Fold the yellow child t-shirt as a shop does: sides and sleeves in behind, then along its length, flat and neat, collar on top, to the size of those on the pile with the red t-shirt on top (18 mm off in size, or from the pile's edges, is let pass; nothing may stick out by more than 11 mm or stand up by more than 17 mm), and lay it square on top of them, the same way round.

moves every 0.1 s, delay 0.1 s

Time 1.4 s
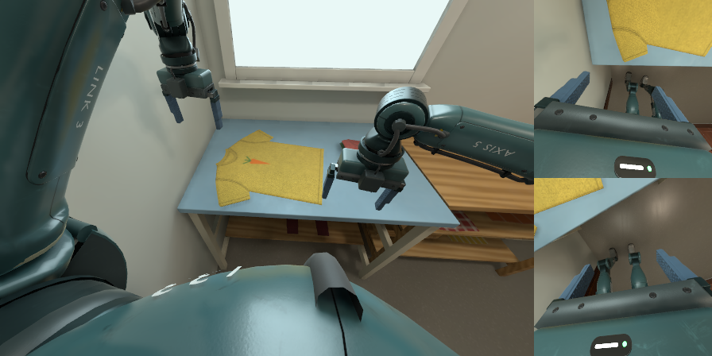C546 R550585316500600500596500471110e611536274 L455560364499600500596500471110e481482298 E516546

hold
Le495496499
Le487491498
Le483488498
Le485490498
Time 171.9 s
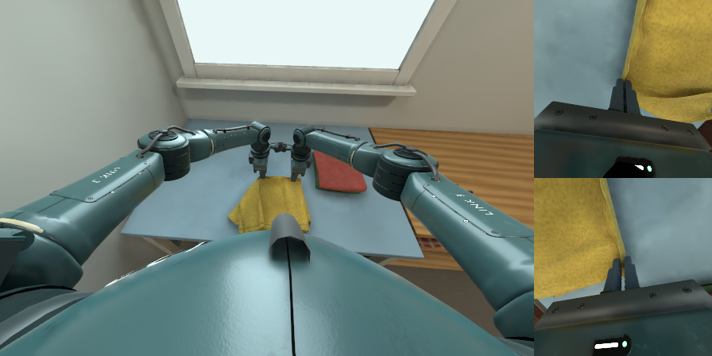C551 R529645366496600497509503600007e563563306 L497644369504600496491497400002e449561318 E505552

hold
hold
R501500503500500500519 L500500503499500500524
R501500505 L500500505
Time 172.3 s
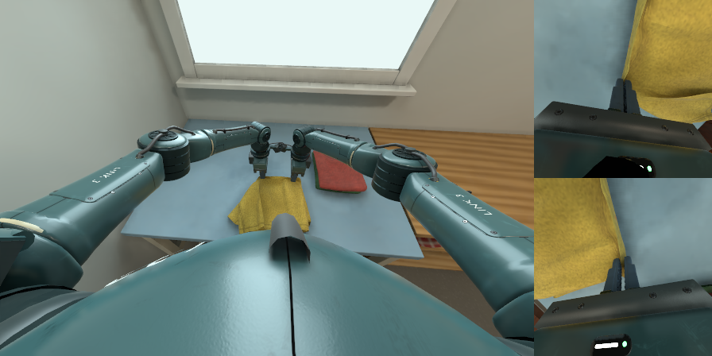C551 R529646366496600497509503600007e562563306 L497644369504600497491497400002e449561318 E505552

R500500504 L501500504
R500499502500500500511 L500500502500500500512
R500495500 L501495500
R500490500 L501490499
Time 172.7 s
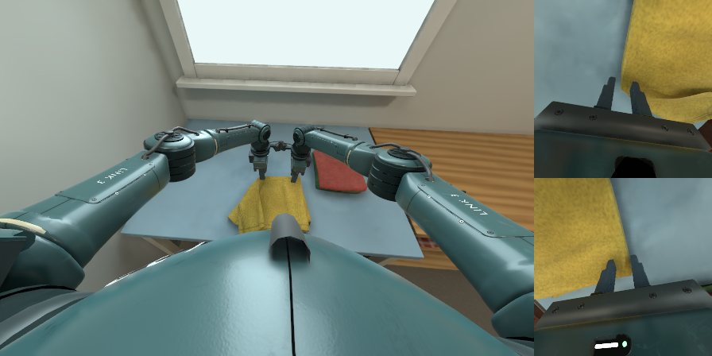C551 R529645368495600497509503600027e560563306 L497644371504600496491496400028e452561318 E505552

R500486502 L500485502
R500484503500500500504 L499484503500500500503
R501481502 L499482502
R501480498500500499500 L499481499501500501500
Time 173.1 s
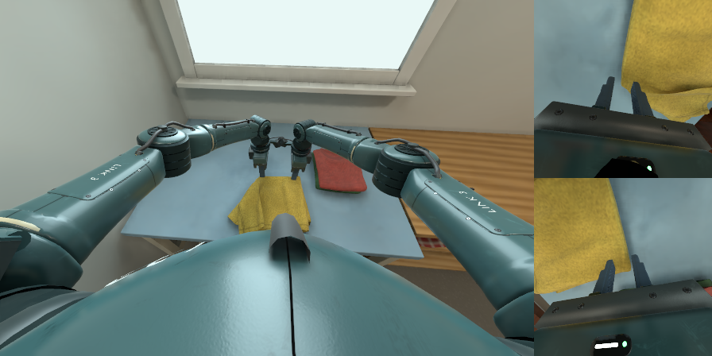C551 R529641368495600497509503600030e563560307 L497640371504600496491496400030e449559319 E505552

R501478492e521485502 L498479492e481484506
R500476486501500499503 L496478486501500502504
R501476478501501498500 L493478478501500502500
R501477472501501498500 L492480472501501502500
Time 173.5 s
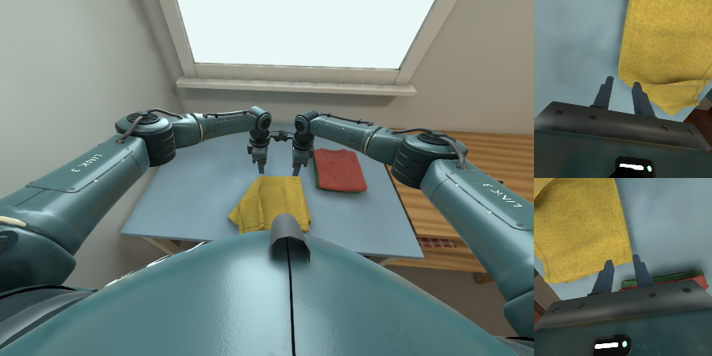C551 R529631366497600498509502600034e571554307 L496630369503600497491498400035e441552321 E505552

R501481469501500498500 L490483469
R500486468 L491488469501501501500
R500493468500500499500 L492494470
R500497471500500500503 L494498471500500501500e483494497
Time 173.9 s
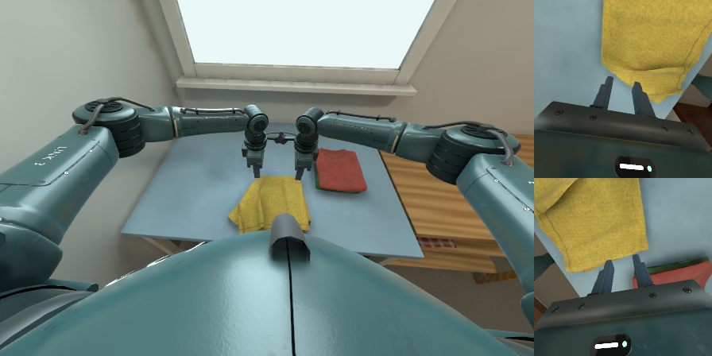C551 R529624355499600500509500600034e583550305 L492623358501600499490499400035e428547321 E505552

R500500472 L494500472e485494497
R499500472499500500500 L496500473
R500501473 L496501474
R500500475e511497495 L496500476
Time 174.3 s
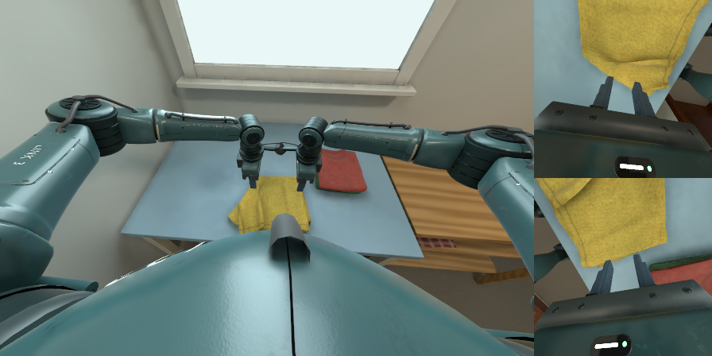C551 R529623341500600500510500600037e590550302 L489623345500600500490500400035e421545320 E505552

R500501477e507497497 L496500478
R499500480 L497500480
R499500483 L498500484
R500500486 L499501487
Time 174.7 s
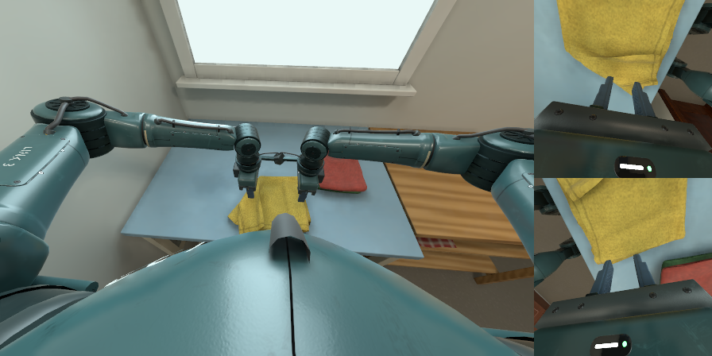C551 R529623332500600500510500600037e594549300 L488623336500600500490500400035e417545319 E505552

L499500492
R500500498
R500500500
hold
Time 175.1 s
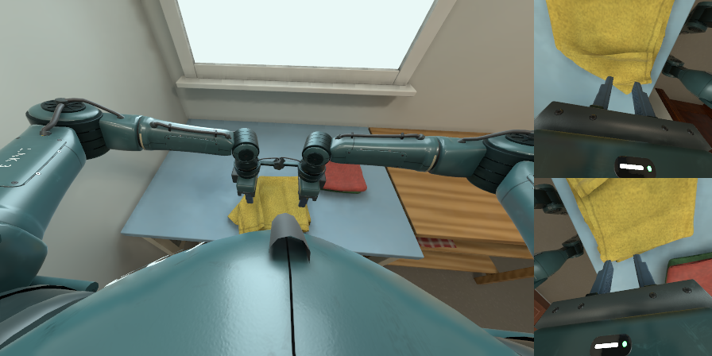C551 R529623328500600500510500600037e595549299 L487623332500600500490500400035e416545318 E505552

L500500500500500500503
R501500496502500500500 L499501496502500500500
R501501492505500499500 L498501491504500500500
R502501489506500499500 L497501487506500499500
R503501487507500499503 L496501485508500499505
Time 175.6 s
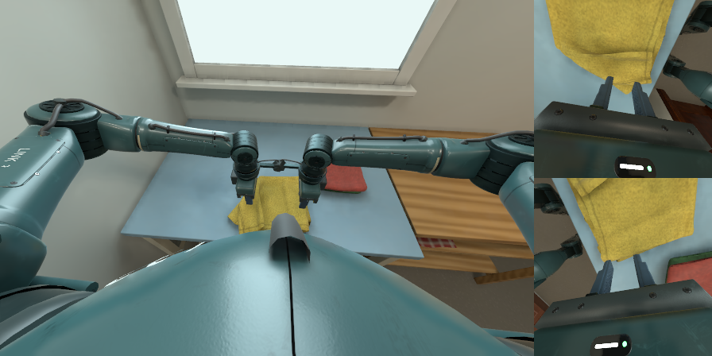C551 R529623327500600502510498600037e596549298 L487623331500600501490501400035e415545318 E505552

R504503485509500499500 L494503483509500499500
R503504484510500499503 L494504481509500500500
R504505483511500499500 L494505481511500499500e495503497
R504506484512500499500 L494505481512500499504e497503498
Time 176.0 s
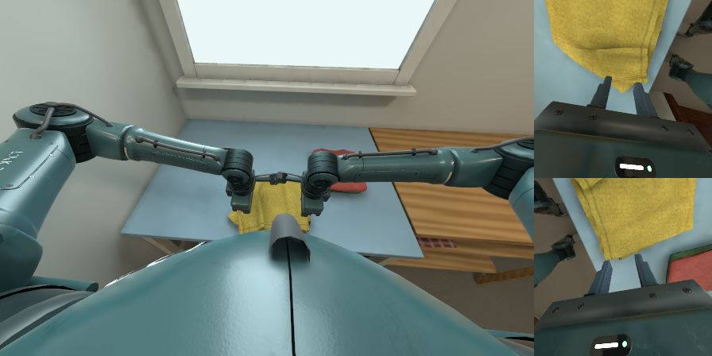C551 R530623321501599513509487599041e599550296 L485624325501599513490513401040e412546316 E505552

R504508484512500499500 L495506482512500499500e498508498
R504509485513501499504 L495508482513500499500
R503510487514501499500 L495510484514500499500
R503510489514500499500 L496510486514500499504
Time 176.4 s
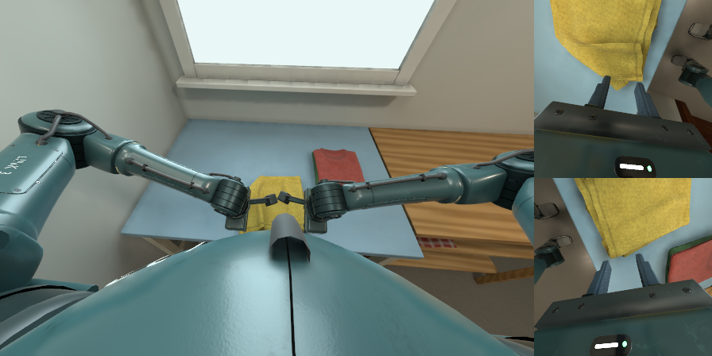C551 R531626315503595530509470595045e601554293 L482626317503595530491530405044e411550315 E505552

R502511491514500499500 L496511489514500499500
R502511493514500499504 L497512492514500499500
R501512495514500499500e493516498 L498512495514500499500
R501512498514500499500 L499511497514501499500
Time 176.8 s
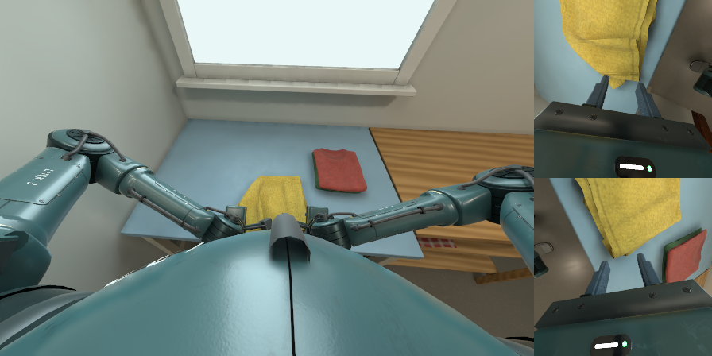C551 R532631310505586551509449585049e600561291 L480631311505586550492551414048e413558314 E505552

R501512500512500499500 L499511499512501499500
R501512501510500499500 L500512500511500499503
R500512502508500499500 L500513502509500499500e504518493
R500513502507500499500 L500514502507500499500e499519489
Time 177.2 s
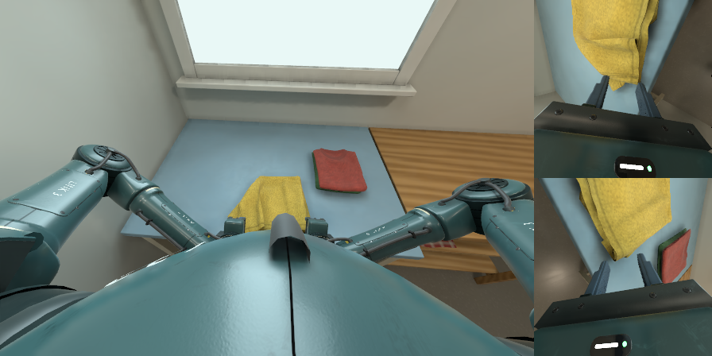C551 R533636309506576565507434575049e597567290 L480636310507576565493565425051e417566312 E505552

R500513502506500499500 L499514503506500500500e496518488
R500513502505500500500 L500512502505500500500e498516489
R500511503504500500500 L500511502504500500500e498513491
R500509502503500500500 L500509503503500500500e498510492
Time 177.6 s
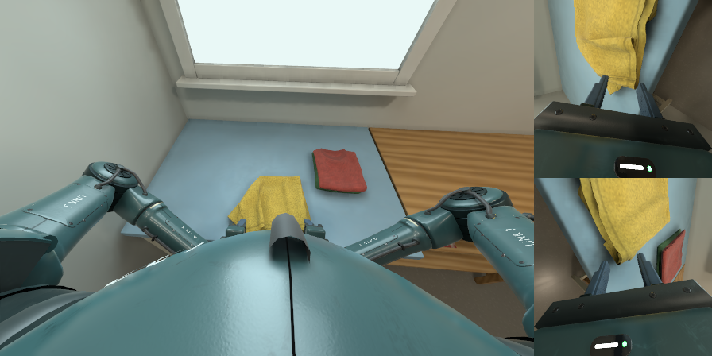C551 R533641310507569572507428569049e595572289 L480642311507569572493572431051e416574307 E505552

R500505501502500500500 L500505502502500500500
hold
hold
hold
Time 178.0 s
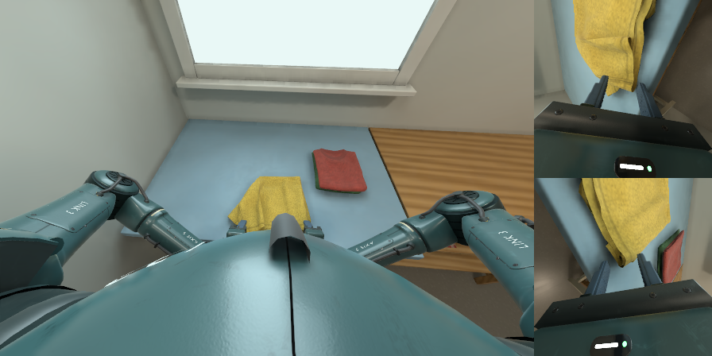C551 R533644311507567574507426567049e593574289 L480644312507567574493574433051e416576305 E505552

R500500500 L500501500e497503497
R501501501 L500502499e496505495
R501502501 L500502499e495506493
R501503501 L500502499e496506493
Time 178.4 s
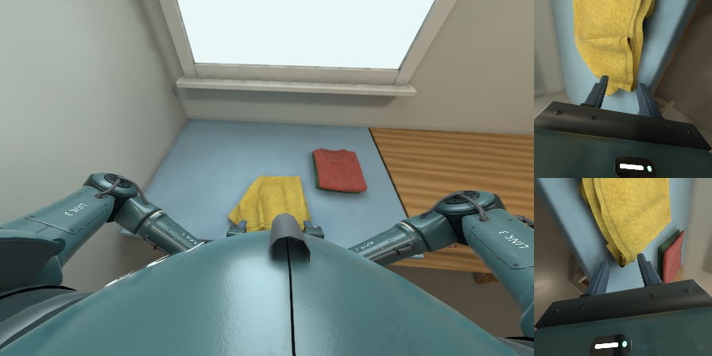C551 R533644311507567574507426567049e594574289 L480644312507567574493574433051e415577304 E505552

R501503500500501499500 L500502499
R501502501 L500503499500500499497
R501501502 L501502501500500499497
R501501504 L500502504500500500500
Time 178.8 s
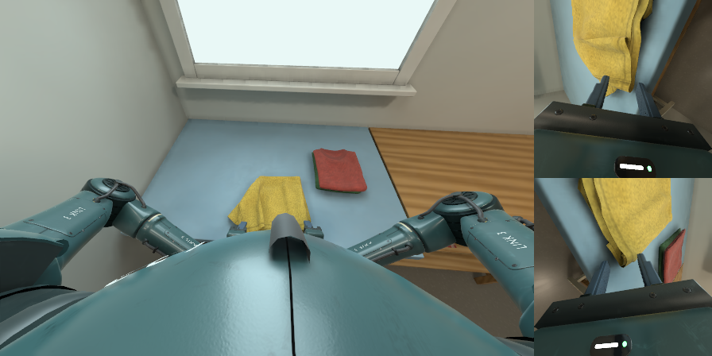C551 R533645311508567574506426567049e593574288 L480645311508567574494574433048e414579302 E505552

R501501506 L501501507
R501501507500500500497 L501502510501500500497
R501501507 L501502510
R501500506 L501501507
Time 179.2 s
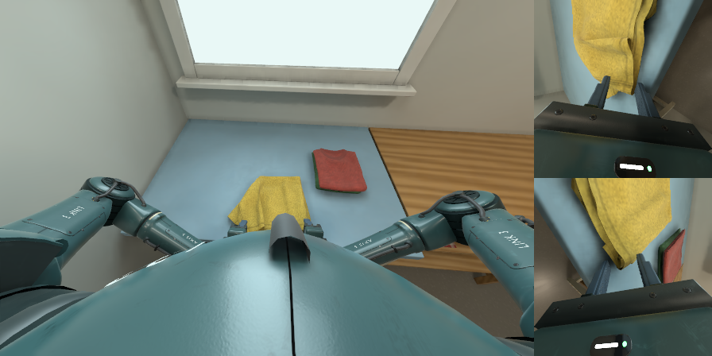C551 R534645314508567574506426566046e594574289 L480646313508567574494574433044e414579303 E505552

R501500506 L501501508500500500500
R501500506 L500501508500500500495
R500499505 L500500507
R500499503500500500497 L500499503
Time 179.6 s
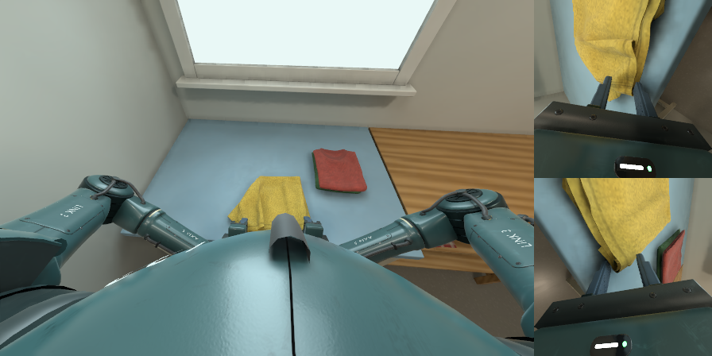C551 R534645316508567574506426567046e594573289 L481646316508567574494574433039e413578303 E505552

R500498502 L500499502
L500500502500500500497
R500499502
R500499501
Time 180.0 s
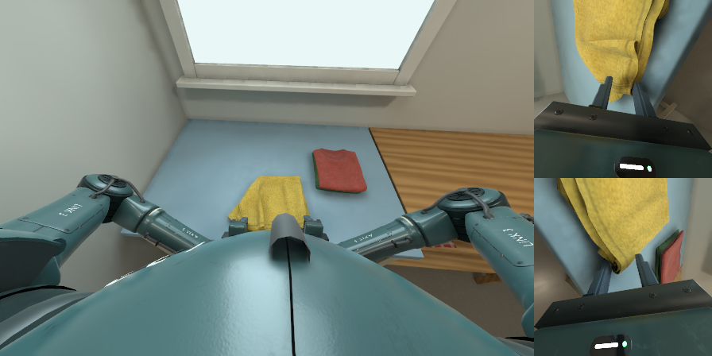C551 R534645317508567574506426567043e594572289 L481646317508567574494574433036e413577304 E505552

hold
hold
hold
R500501499500500501492 L500501499500500500494
R500503499500500501486 L500502499500500500488
